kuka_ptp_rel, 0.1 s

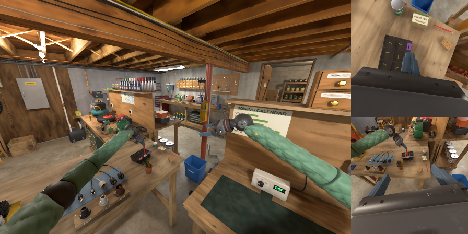R joints 41 66 -21 120 -93 51 -11, 759 -344 406, 66 63 -40, 72 -69 11, 110. L joints 70 14 -53 54 -117 70 -15, 1114 44 167, 39 -39 -84, -70 -71 0, 0. Torso joints 754. Camera 157 -26 680, 94 -21 -28, -22 -98 0

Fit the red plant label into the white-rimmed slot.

L: PTP_REL {A1 -0.09, A2 -0.01, A3 -0.04, A4 -0.02, A5 -0.02, A6 -0.11, A7 -0.02}
